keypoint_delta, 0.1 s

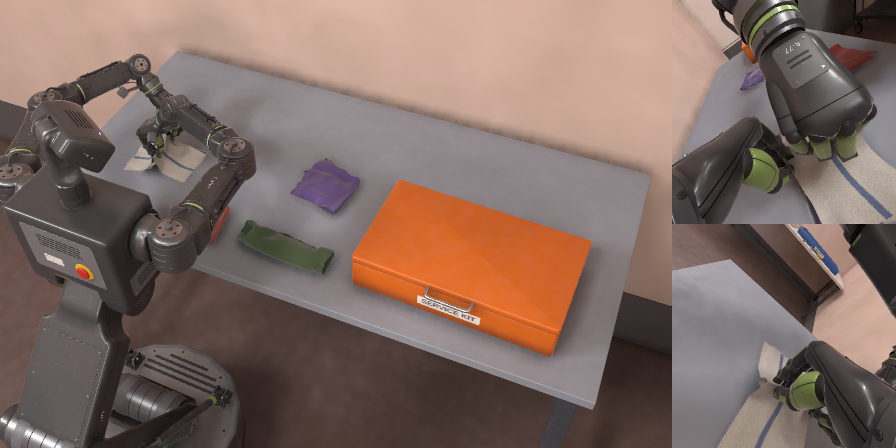R -558 1506 1658, 1 100 5, -92 -1 40, 0, tips 14 36 125, 23 51 126, 5 52 126, -13 48 122, -27 49 110. L -518 1508 1735, -4 99 -14, -91 2 41, 0, tips 15 -34 123, 22 -49 125, 4 -43 123, -13 -47 122, -28 -49 109. Base. Camera 1562, -2 74 67, 100 2 0

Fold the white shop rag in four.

R501492500499499500499499500t503521492i498489495m500494497r500498499l499501500 L500492501t502488496i498510496m500501500r500500500l500499500 B500500500
